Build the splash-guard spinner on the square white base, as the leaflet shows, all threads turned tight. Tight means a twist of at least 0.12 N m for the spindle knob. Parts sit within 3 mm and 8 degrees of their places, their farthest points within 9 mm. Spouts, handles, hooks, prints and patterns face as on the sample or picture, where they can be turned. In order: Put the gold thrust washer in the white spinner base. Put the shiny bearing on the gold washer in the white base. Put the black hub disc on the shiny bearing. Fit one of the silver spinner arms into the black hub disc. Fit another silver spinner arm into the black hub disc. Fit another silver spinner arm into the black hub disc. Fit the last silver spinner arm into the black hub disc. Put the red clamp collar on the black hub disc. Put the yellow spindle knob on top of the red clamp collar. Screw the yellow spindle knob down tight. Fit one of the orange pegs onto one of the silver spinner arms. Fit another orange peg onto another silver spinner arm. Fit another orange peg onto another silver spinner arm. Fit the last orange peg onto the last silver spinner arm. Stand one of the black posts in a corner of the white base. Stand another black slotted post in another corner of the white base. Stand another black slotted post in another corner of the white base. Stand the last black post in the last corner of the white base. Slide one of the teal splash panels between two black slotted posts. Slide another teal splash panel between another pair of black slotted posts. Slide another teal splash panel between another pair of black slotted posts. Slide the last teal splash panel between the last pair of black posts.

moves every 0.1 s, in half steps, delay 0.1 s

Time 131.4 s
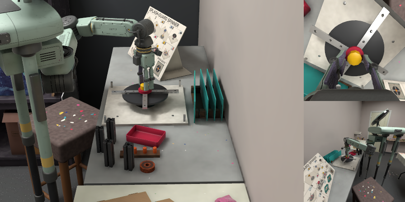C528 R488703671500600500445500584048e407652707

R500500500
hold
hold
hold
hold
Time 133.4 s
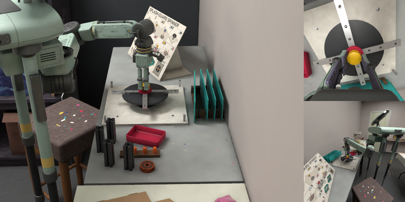C528 R488702671500600501526499596038e409659709

hold
hold
R501498502
R501484502
R499468498
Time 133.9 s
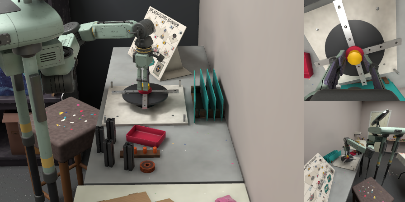C528 R488702671500600500529500596049e409660709

R503448479500498500500e515462494
R505442455500496500479
R507464424500494500500
R507492401500492500500e559472489
R509510390500490500500e568470484
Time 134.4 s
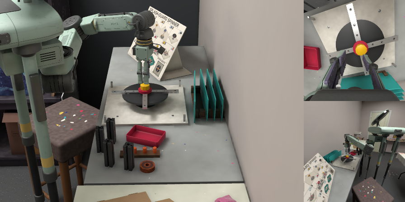C528 R490691660500600500526500597041e417651707

R509514386500490500500e575470480
R508516388498490501500e580470473
R508518388498490501500e585472468
R510516390500490500500e587470463
R509516386500490500500e593472453
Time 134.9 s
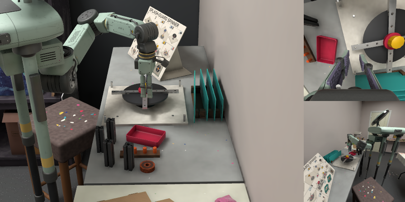C528 R492695631500600501517500599028e439642699

R510516390498490499500
R510516390498490499500e601508445
R510516390498490499500e603514436
R509518386498492501500e596500425
R510516390498490501500e584492418
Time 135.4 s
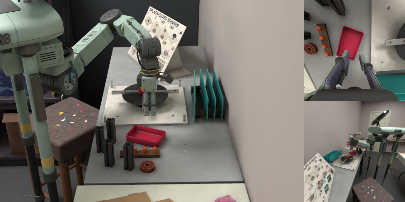C528 R495699604500600501509499600028e460641687

R509516392498490499500e586518418
R509530400499492498500e579530422
R508544419499494498500
R504548451
R501540481498498499500
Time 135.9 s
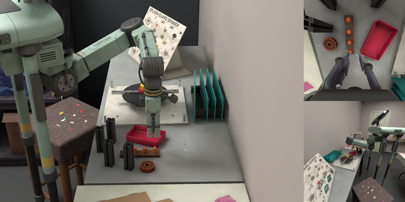C528 R497706578500600501502499600028e481644667

R501524498
hold
R500500500
hold
R500502500
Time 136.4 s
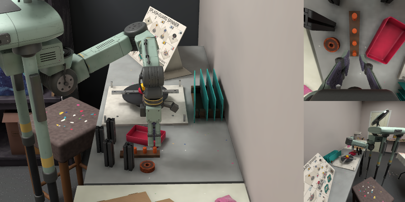C528 R498711576500600500501500600028e483647665

R501510502
R501520502501500502500
R500532500e504510499
R502538499
R500530500
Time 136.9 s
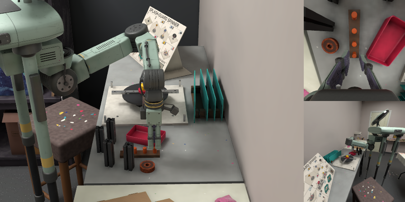C528 R498715576499600500501500600028e484648665

R500522500500500500472
R500512500
R500506500
R500502500
hold
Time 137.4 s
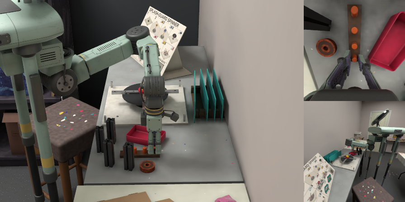C528 R498720576499600500501500600016e484651665

hold
hold
hold
R500484500
R501468504
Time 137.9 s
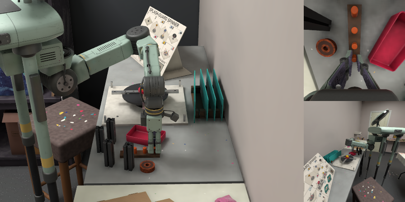C528 R498720576500600500501500600011e484651665

R506448523e480472520
R512438545
R519446574
R524466593
R527478603e438502572
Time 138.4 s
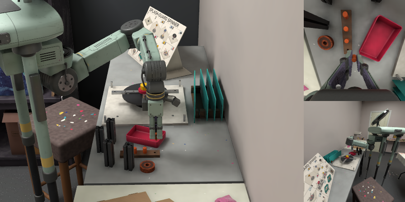C528 R500708585500600500501500600011e478646672

R527480603e435500567
R527480603e435502560
R527482604e436508556
R528482606e438508549
R528480606e439508545
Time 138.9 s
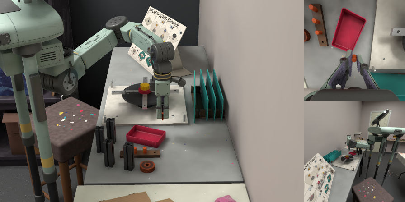C528 R507702614499600500501500600011e457648692

R527480603e446508537
R527482603e448506532
R527482603e453506527
R527480604e458502521
R527480604e463504518
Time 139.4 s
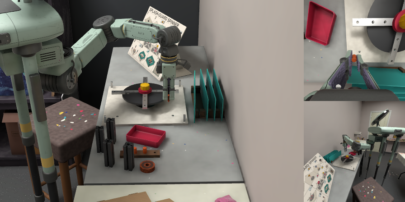C528 R514697641499600499501501600011e445650699

R528482606e467502515
R527486603e476502510
R525494597501500498500e480506509
R519520572e484518510
R511544541e492524508
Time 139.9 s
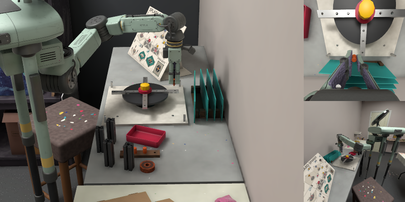C528 R520694668500600500501500600011e438652702

R504546515
R501532504
R500516500500500500500
hold
hold
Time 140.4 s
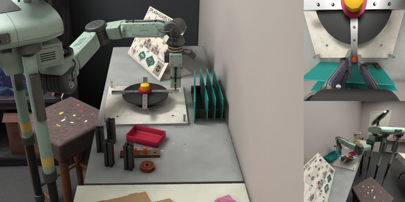C528 R521702671500600500501500600011e438656703

R499504498
R498510501
R498514501499500504500
R500514500500500508500
R502516499501500510500
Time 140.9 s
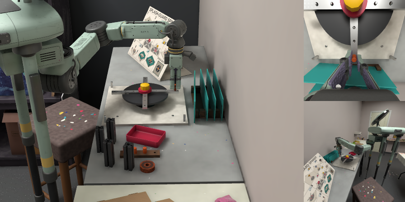C528 R521704671498600500501500600011e438657703

R502520499501500510500
R502524499500500508500
R500528500
R500530500499500502500e504506499
R500534500499500502500e504506499
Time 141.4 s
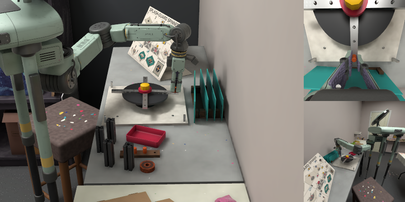C528 R521708671492600500501500600011e442658702

R500534500e501516502
Re501514502
R500522500500500500500
R498508501499500498500
R498496501499500490500
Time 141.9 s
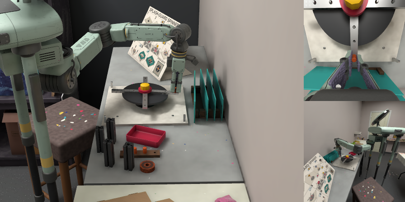C528 R521708671492600500501500600011e442657702

R496488499500502484500
R498488499498502486500
hold
hold
hold
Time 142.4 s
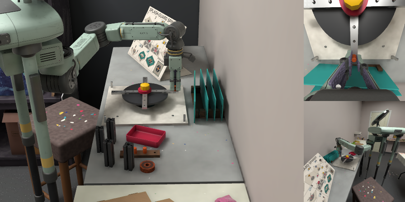C528 R521706671501600499502501600011e437658704

R500502500502500506500
R502504499502502514500
R502512499502502514500
R501518498
R498524501501500502500
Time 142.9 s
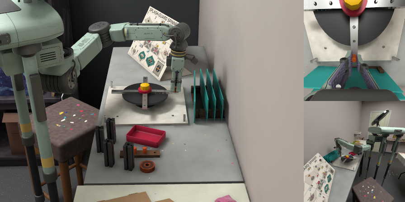C528 R521707671493600500503500600011e441657702

R498528501501500502500
R498534501
R498538501e499512502
R498538501499500502500e497512503
hold
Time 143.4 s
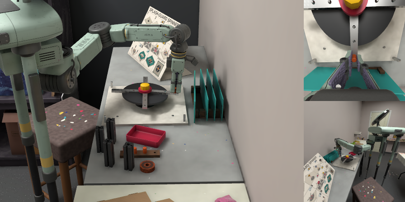C528 R521708671493600501503499600011e442658702

R498530501
R498520501498498501500
R498510501499498498500
R498500501499500496500
R496494501499500490500
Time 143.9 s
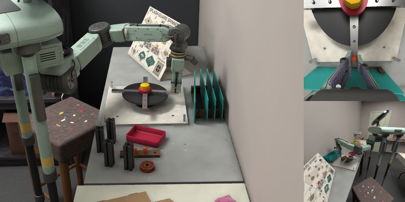C528 R521707671495600500503500600011e441658703

R496490499498500486500
R498490499499500488500
hold
hold
hold
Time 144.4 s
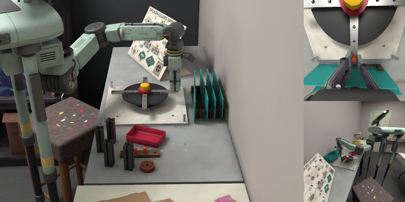C528 R521706671502600500503500600011e437659704

R500500500500500500516
hold
hold
hold
hold
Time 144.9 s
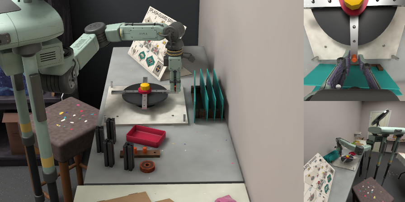C528 R521706671502600500503500600027e437659704

hold
hold
R500488500
R500472500e501476496
R500452500
R501444498
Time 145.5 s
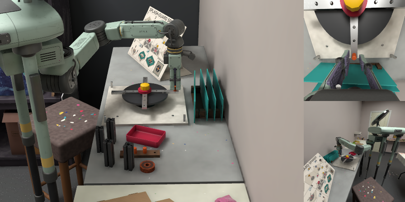C528 R521702671502600500502500600027e437657704

R501458498500488500500
R502482499501472502473
R502496499501464502500
R502498499500464500500e498488499
R500498500500462500500
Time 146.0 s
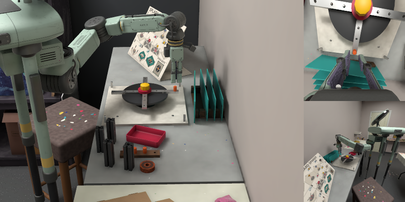C528 R521695670501600500484500599021e438652702

R500500500500462500500
R501500498499462502500
R501500498499462502500e503486495
R500500500500462500500
R500500500500464500500
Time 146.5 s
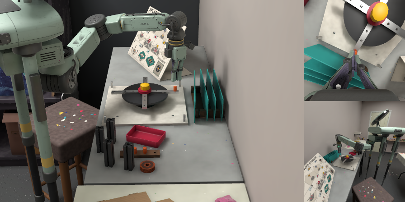C528 R521695670500600500451500587000e438649702

R500502500500466500500
R501506498500470500500
R501516498500480500500
R503526497e501508502
R502524499e499506502
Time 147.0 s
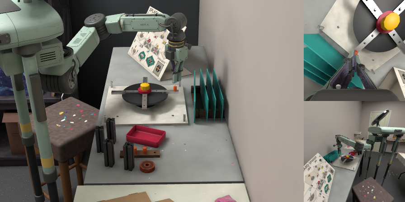C528 R522698670500600500431500573000e438649702

hold
R500500500500500500500
R500500500
hold
R500508500
R500514500
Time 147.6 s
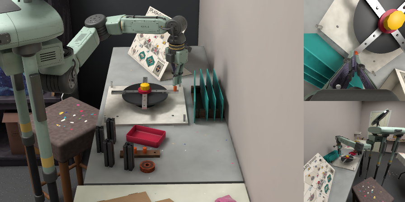C528 R522699670500600500431500573000e438649702

R500516500500500506500
R502512499500500515500
R504512499500500515500
R504516499501500510500
R501522502
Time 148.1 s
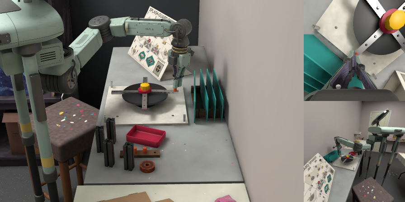C528 R522703670492600500431495573000e442651701

R500526500
R500528500501500502500e502504499
R500534500e504506499
R499534502e502512501
R499534502
